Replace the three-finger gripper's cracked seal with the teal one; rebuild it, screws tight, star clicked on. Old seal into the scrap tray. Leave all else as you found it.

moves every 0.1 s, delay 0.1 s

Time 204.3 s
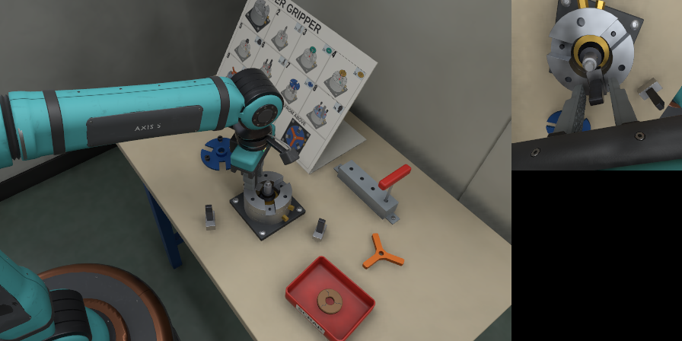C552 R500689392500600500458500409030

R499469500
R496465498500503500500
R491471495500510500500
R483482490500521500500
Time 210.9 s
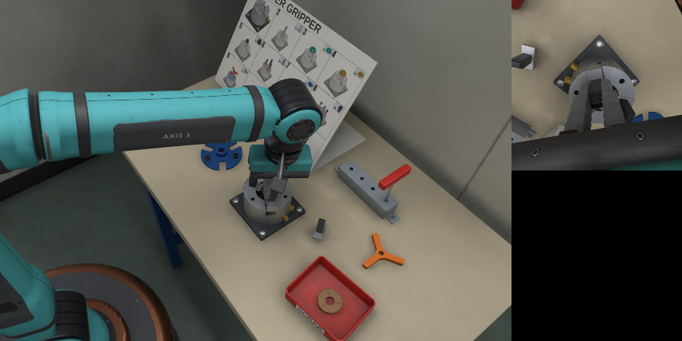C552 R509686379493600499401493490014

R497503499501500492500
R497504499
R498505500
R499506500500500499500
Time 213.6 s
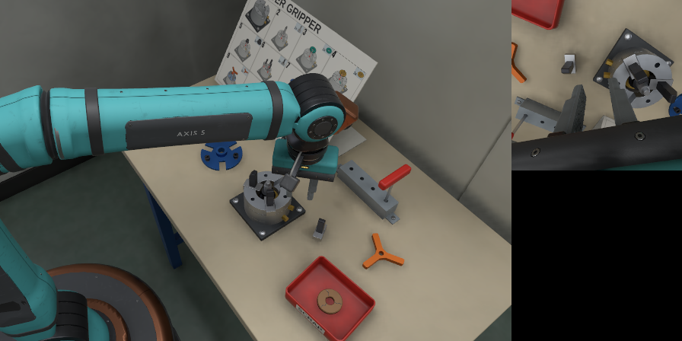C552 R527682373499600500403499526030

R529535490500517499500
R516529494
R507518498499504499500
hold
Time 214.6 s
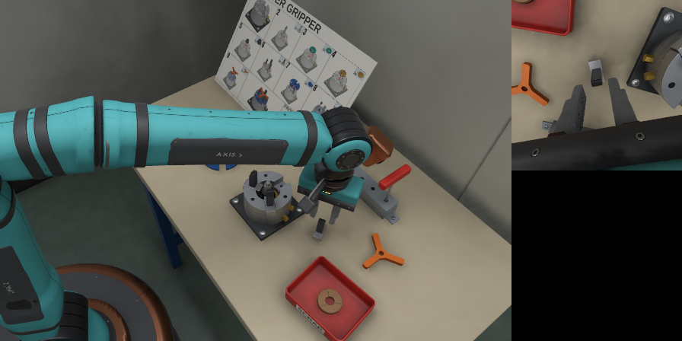C552 R535693371500600500409500541030

R499509500
R499518500
R499523501
R499522501
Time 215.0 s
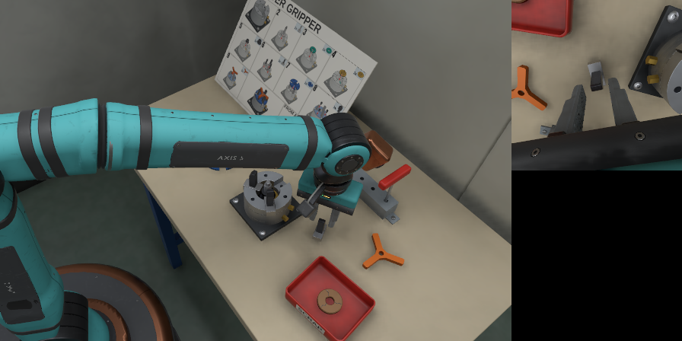C552 R535699371500600500409500542030

R499516500
R499508500
hold
R499500500
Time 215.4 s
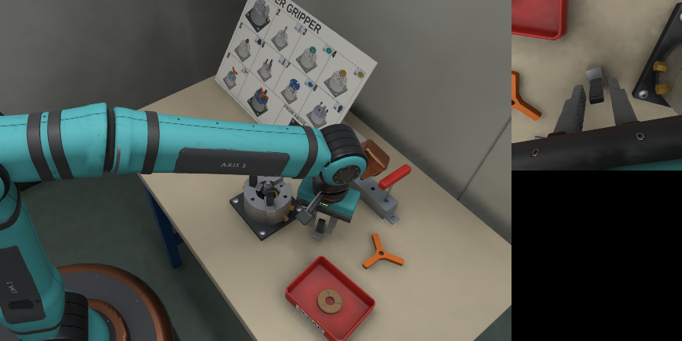C552 R536703371500600500409500542030

R499499500500500500470
hold
hold
hold
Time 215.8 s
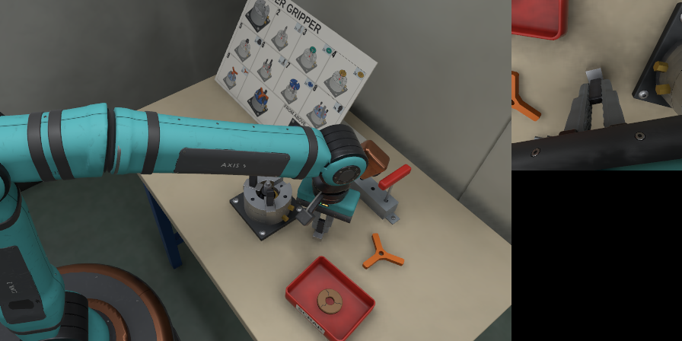C552 R536703371500600500409500542014

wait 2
R499493500
R498485500
R497470502500502499500
R494458506500504499500
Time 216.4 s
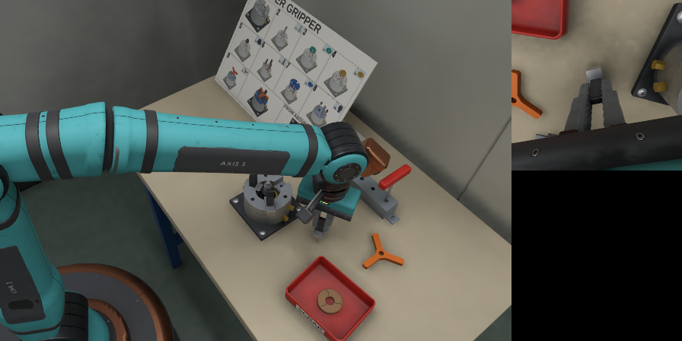C552 R535699371500600500409500542014

R487450513499509498500
R480450521498513497500
R472457530497519496500
R467468537497523495500
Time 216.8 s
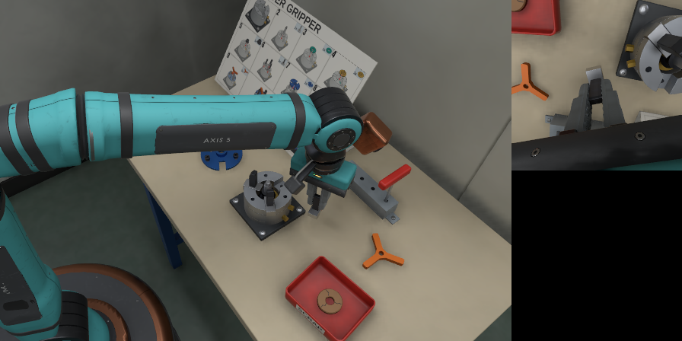C552 R530683377503600497416504555014

R464482539497525496500
R465493537497524496500
R471504530497520497500
R478511523497515498500
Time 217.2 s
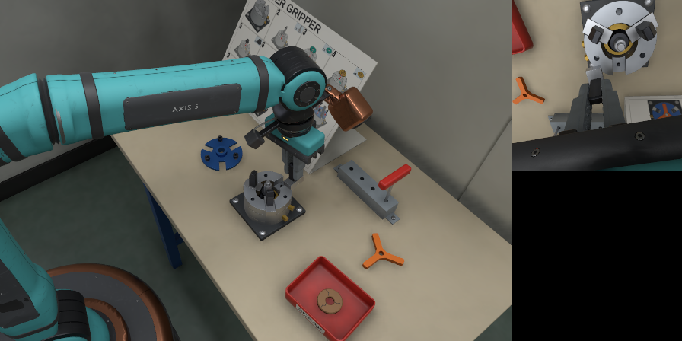C552 R518679390507599492436510576014

R486514514498509499500
R492512507
R496507502
hold
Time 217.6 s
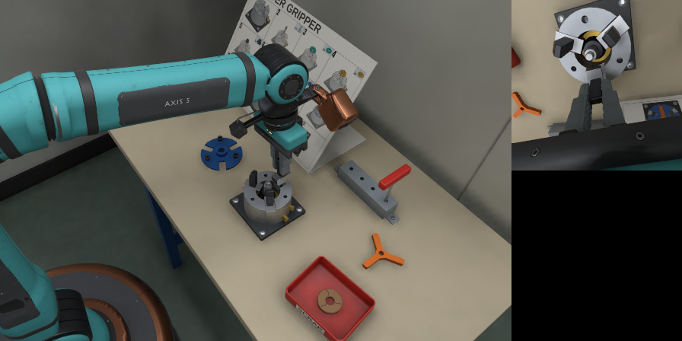C552 R514684394507599489442512581014

hold
hold
R499500499
R499501499
R499502499
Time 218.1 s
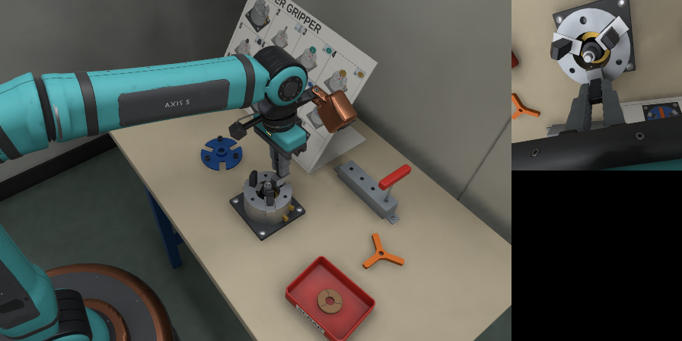C552 R514685394507599490442512581014

R499502499
R499502500
R498501501
R499500501502500501500
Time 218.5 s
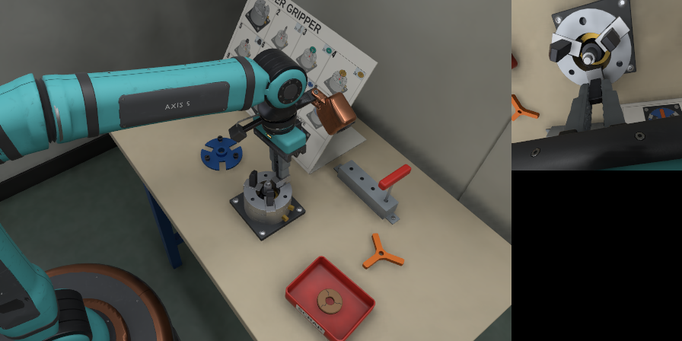C552 R514686394507599490442512581014

R499499500505500503500
R500500499507500505500
R500502498508500505500
R500503498507500504500
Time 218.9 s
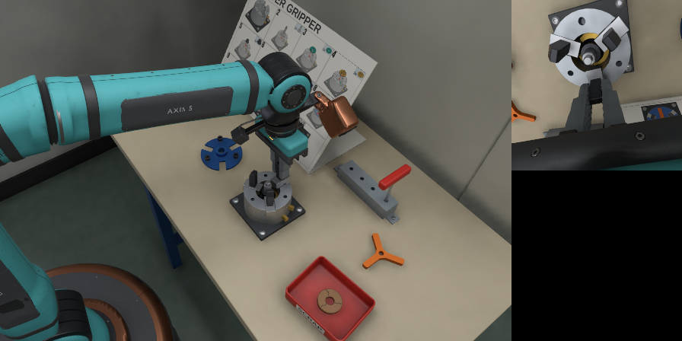C552 R514686393502600496442505581014

R500504499504500503500
R500505499
R499506500
R499506500
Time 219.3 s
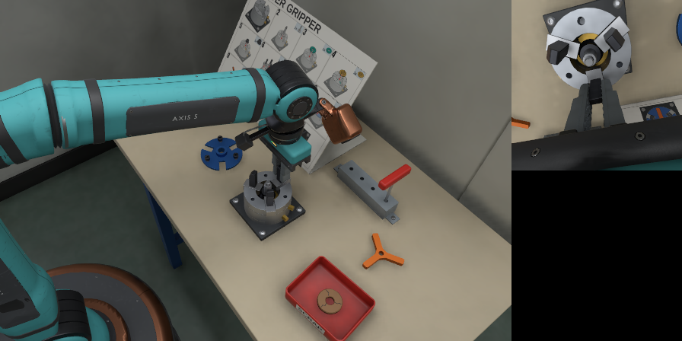C552 R515689393500600499442500581014

R499505499
R499504500
hold
hold
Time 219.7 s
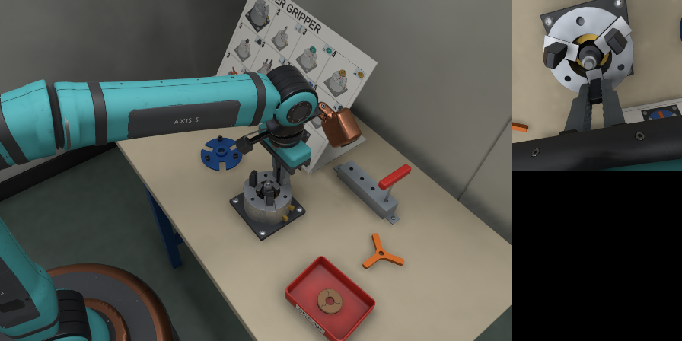C552 R515690393500600499442500581014

R499499500500500500516
hold
hold
R499499499
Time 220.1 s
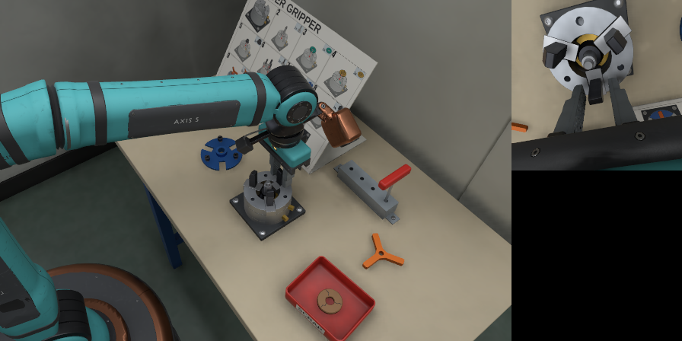C552 R515690393500600499442500581030

hold
R499495499
R499489500
R499477500
R499468500500500500540
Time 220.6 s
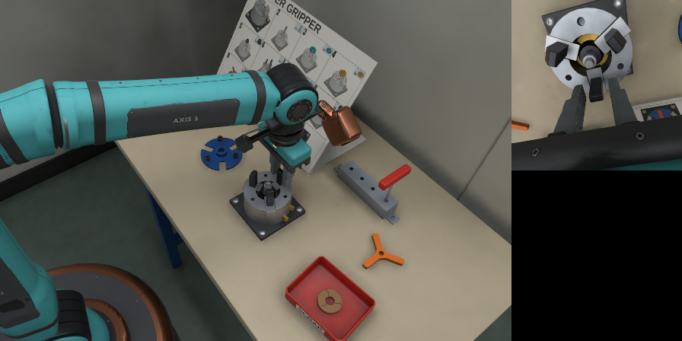C552 R515687393500600499442500581030

R498464501500500500540
R496468504500500500540
R490478509500500500540
R484488515500500500539
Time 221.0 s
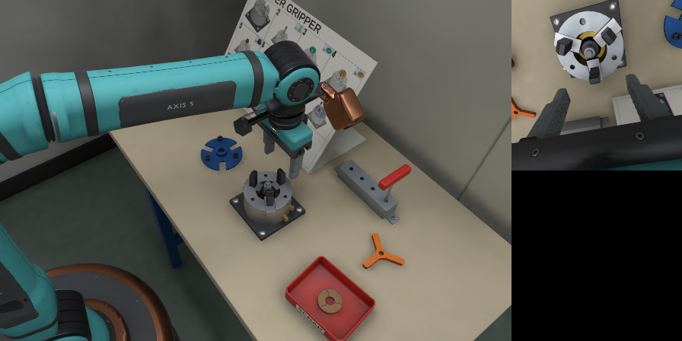C552 R513677394500600499442500581092

R476494523
R469497530
R464500535
R462503537501500500500
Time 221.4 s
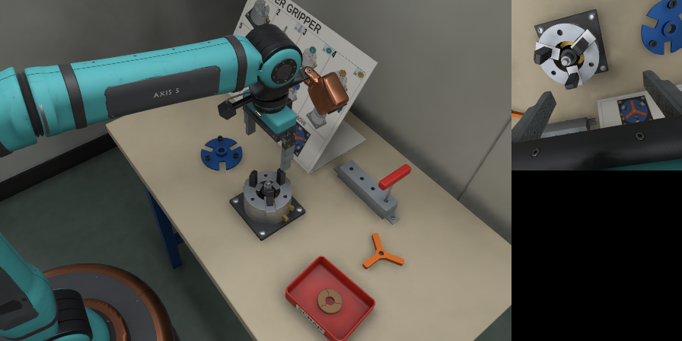C552 R504675404500600499442501581110

R461510538
R461516538
R461527537
R464535536
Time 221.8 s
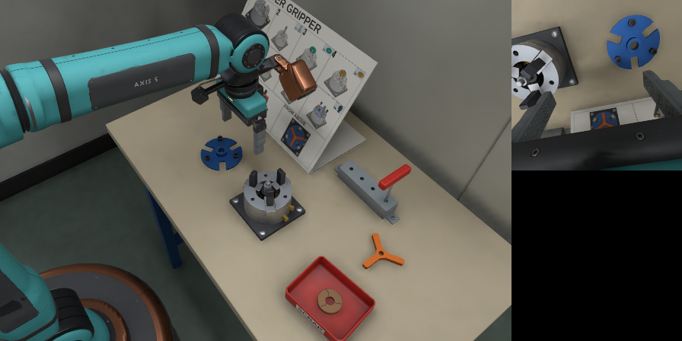C552 R491681417500600500442501581110

R469542530
R475544524
R483541516
R489536509
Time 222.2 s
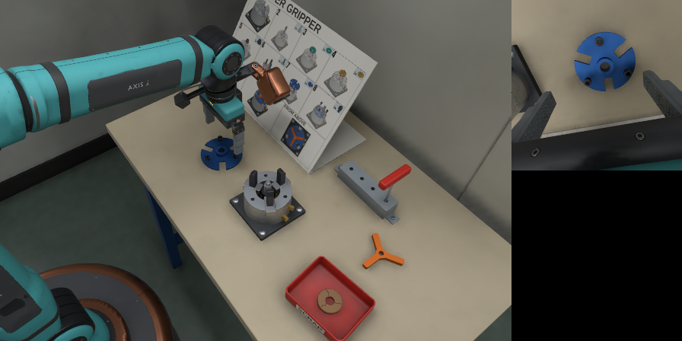C552 R481696427500600499442500581110

R495526504
R497518501
hold
R499503499
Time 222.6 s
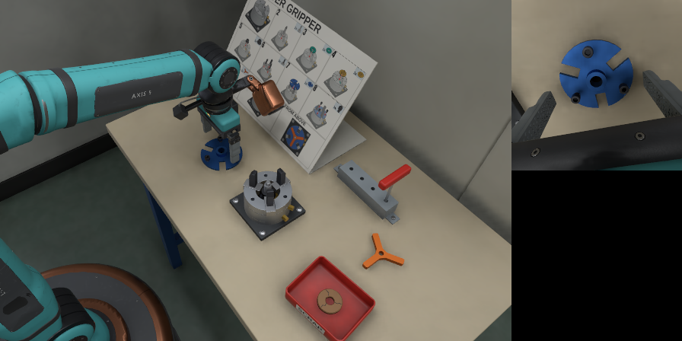C552 R480704428500600500442500581110

hold
hold
R500506499
R500513499
R499518499
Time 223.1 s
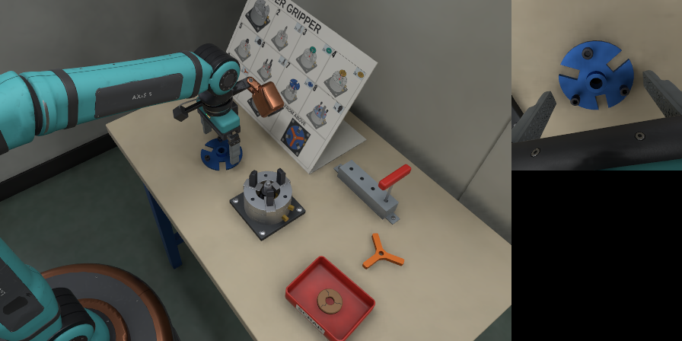C552 R480705428500600500442500581110

R499518499
R499512499
hold
hold
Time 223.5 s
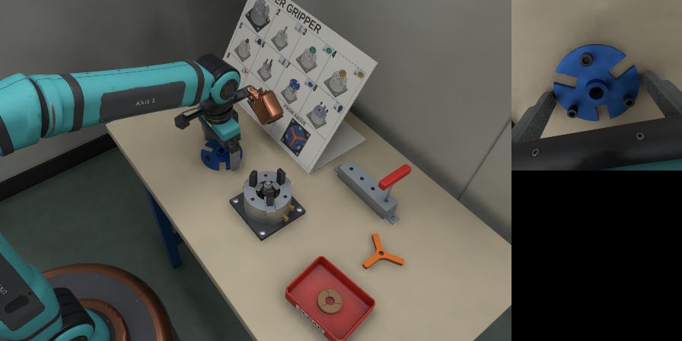C552 R480711428500600500442500581110

hold
R499498499500500500460
R500498499500500500460
R500499499500500500460
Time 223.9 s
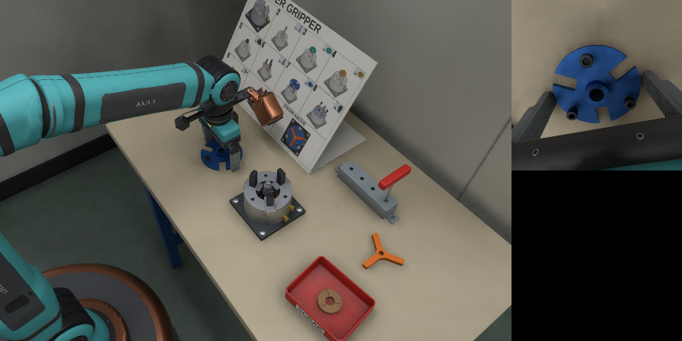C552 R480711428500600500442500581103

R500499500500500500490
R499499500500500500490
R499499500500500499490
hold
hold
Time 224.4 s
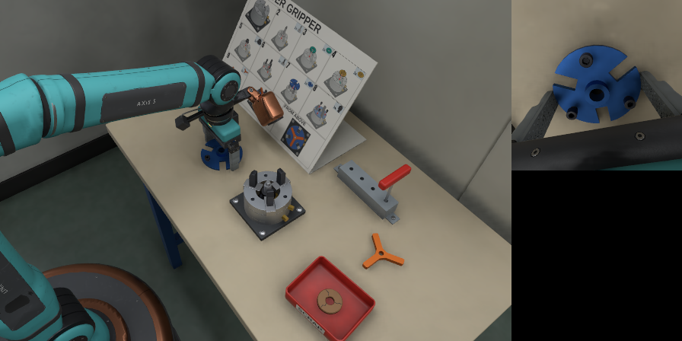C552 R480711428500600500442500581103

R499499499500500500500
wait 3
R500494499
R500488499
R500477499
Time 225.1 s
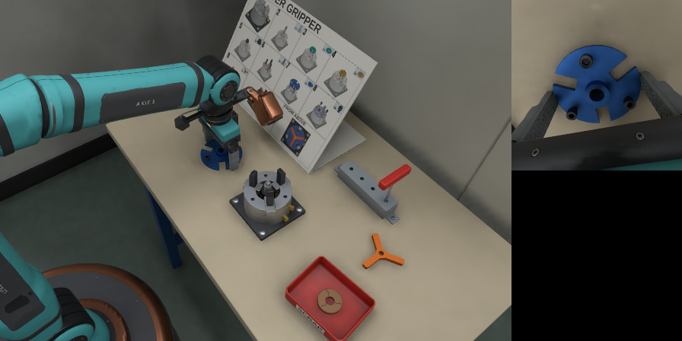C552 R480710428500600500442500581103

R500468498
R503458494499500500500
R507453488498500501500
R513451480497500501500
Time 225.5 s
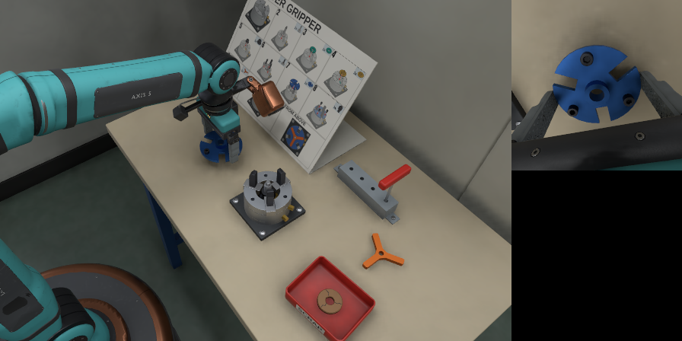C552 R481699427500600499442501581103

R518451473495500502500
R523453466494500502500
R527457461492500502500
R530466457492500502500
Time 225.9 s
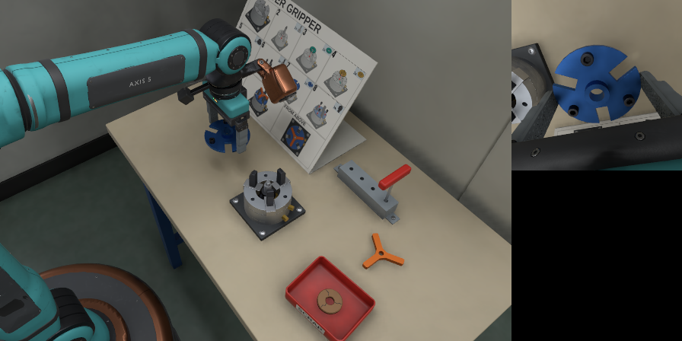C552 R487683417498600494442503581103

R530475455491500502500
R530486455491500503500
R529493456491500503500
R527498460492500502500
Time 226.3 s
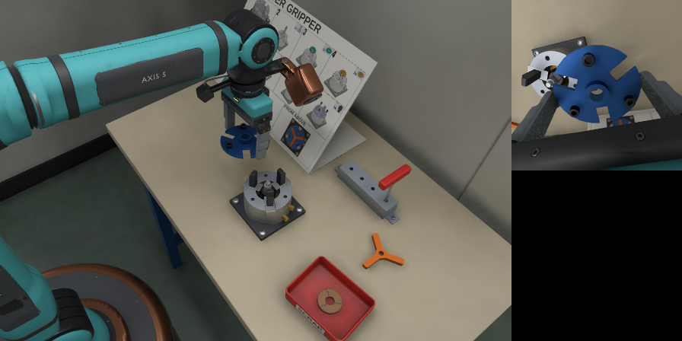C552 R498675402495599485442509581103

R524499465493500501500
R518499473494500501500
R513500480
R508505488
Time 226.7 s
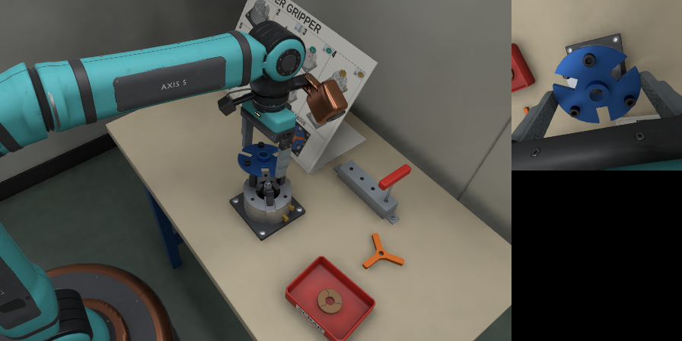C552 R506674391492597477442514580103

R503509493
R501511497499499500500
R500510500
hold
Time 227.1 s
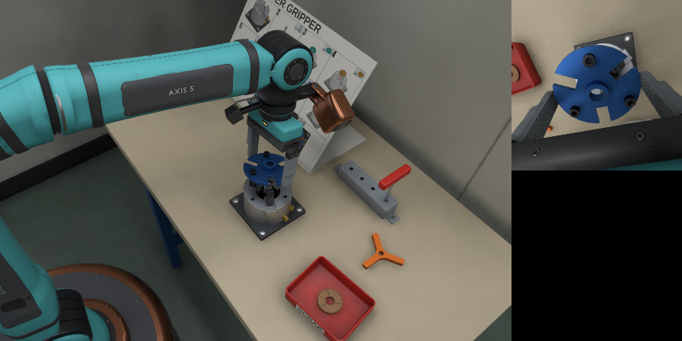C552 R508678388492597476441515579103

R499502500
hold
hold
hold
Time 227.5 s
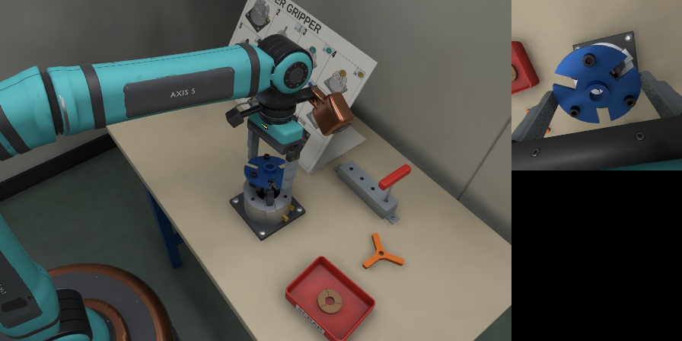C552 R508679389492597475441515579103

hold
R499501499
R498503499
R499504498
R500502498
R501501498502501501500
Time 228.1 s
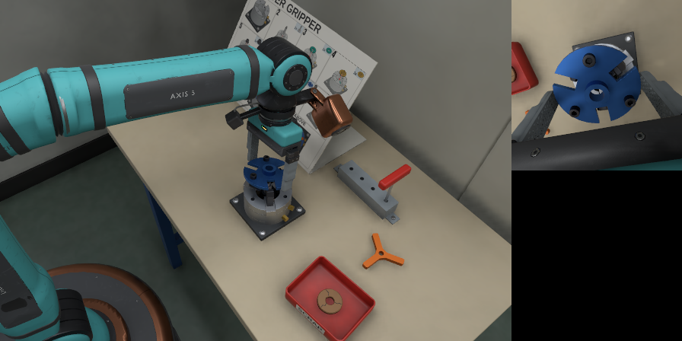C552 R508681388492597475441515579103

R500501499504501502500
R500502499507501505500
R499503500510501507500
R499504500510502507500
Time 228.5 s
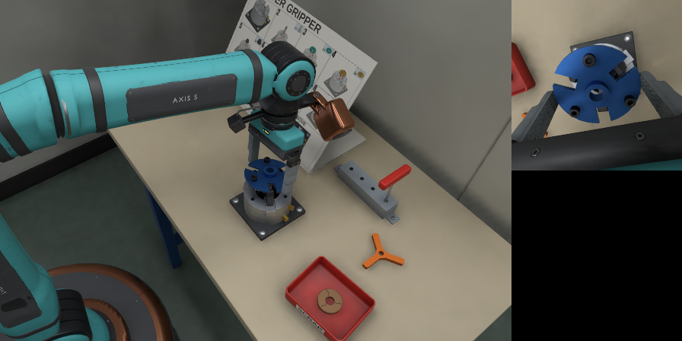C552 R508682388488597481441509580103

hold
R498501499
R497500498
R497501498
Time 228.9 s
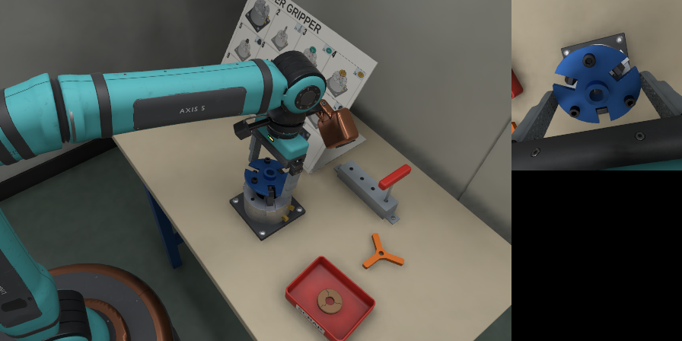C552 R508683388483598488442500582103

hold
R499501499501500499500
R499501500502500498500
R499502500504500494500
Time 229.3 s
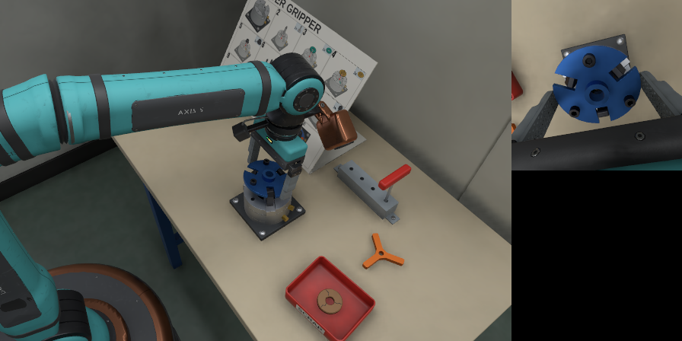C552 R507684388484598489442500582103

R499503500507500489500
R499504500509500487500
R500504500508500488500
R500505500505500492500
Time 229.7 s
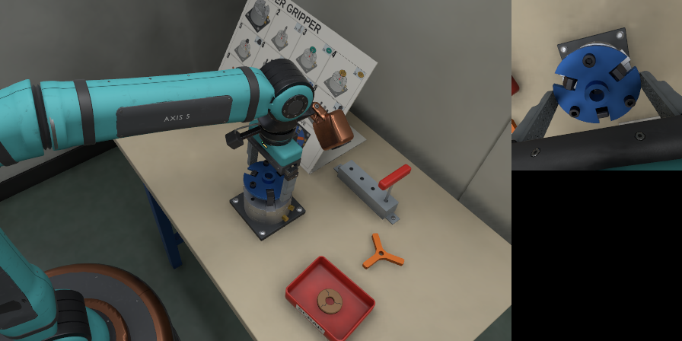C552 R507685388495600497442500582103

R500506500
R500506500
R499505499
R499505499
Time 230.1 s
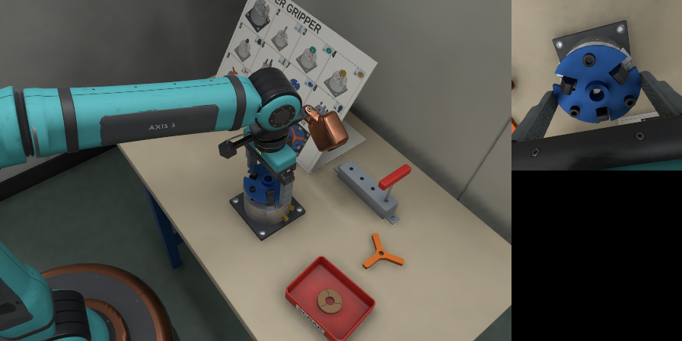C552 R508688388500600500442500582103

R499506499
R499506500
R499506500
R499505500
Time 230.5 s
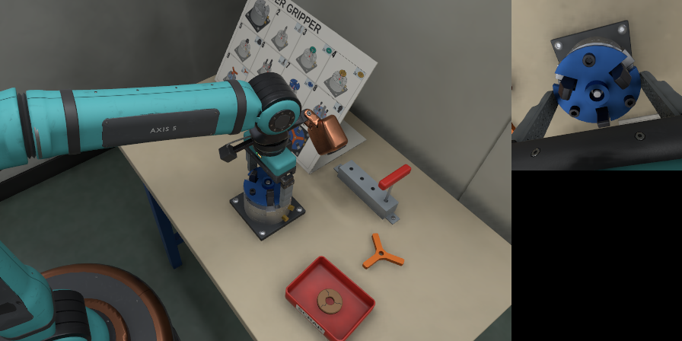C552 R508691388500600500442500582103

R499505500
R499505500
R499505500
hold
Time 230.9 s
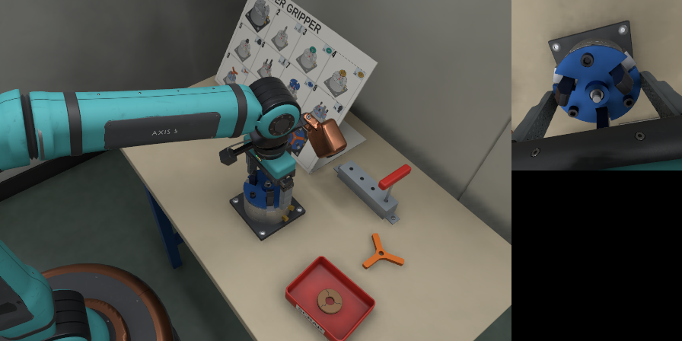C552 R507693388500600500442500582103

hold
hold
R500500499500500500510
hold
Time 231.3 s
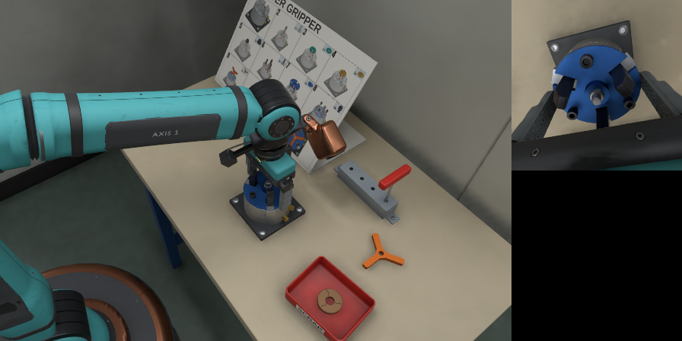C552 R507693388500600500442500582110

hold
hold
R499496500
R499490500
R499480500
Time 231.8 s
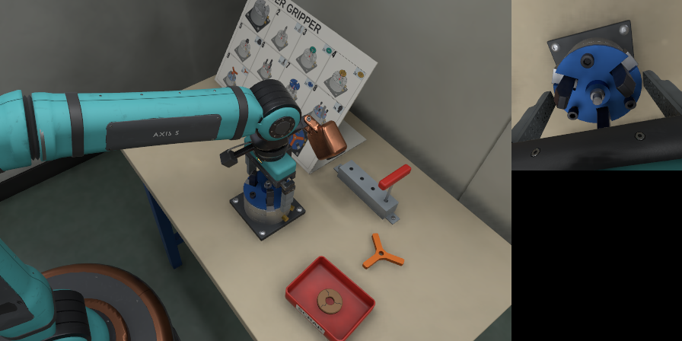C552 R508693388500600500442500582110

R499465500
R500453500500500500460
R502448499500500500460
R507453499500500500460
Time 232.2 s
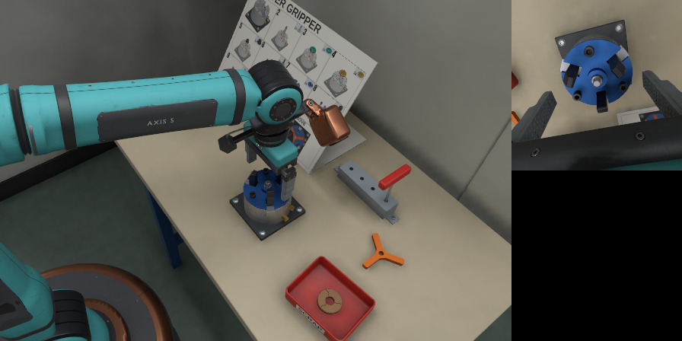C552 R508679388500600500442500582087

R518467499500500500463
R531481499
R546492499
R557497499
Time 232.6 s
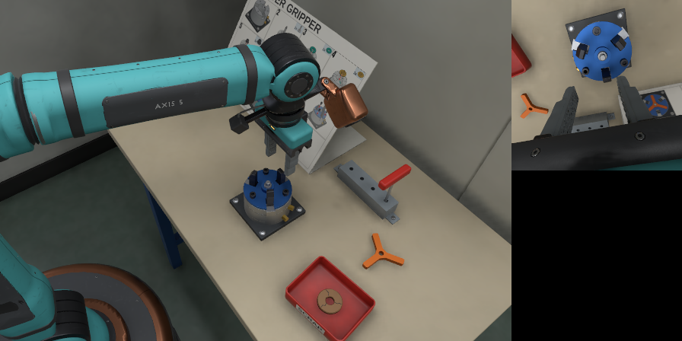C552 R517670388500600500442500582050

R563499498
R565500498
R565499498
R565499498
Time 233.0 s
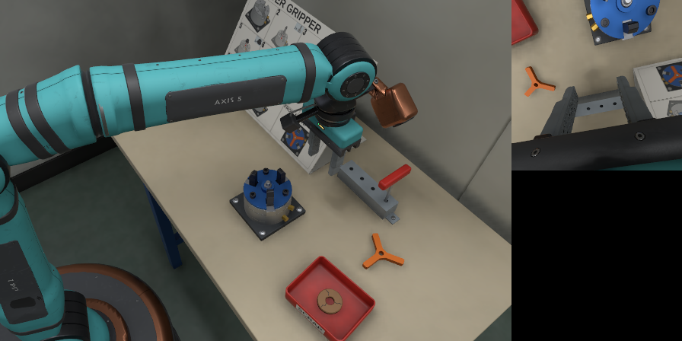C552 R540670387499600500442500582050

R565499498
R563501498
R557505498
R548509499
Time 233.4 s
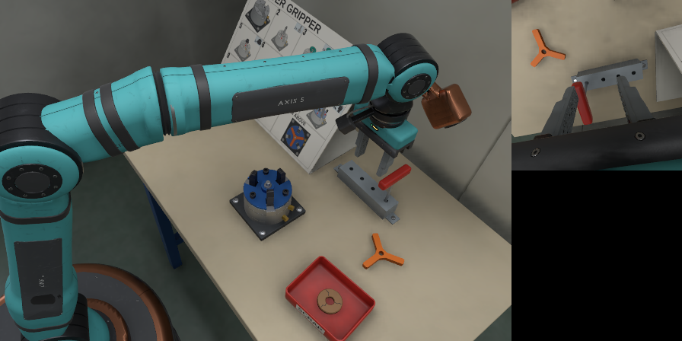C552 R562671387499600500442500582050

R535512499
R522511499
R510507500
hold
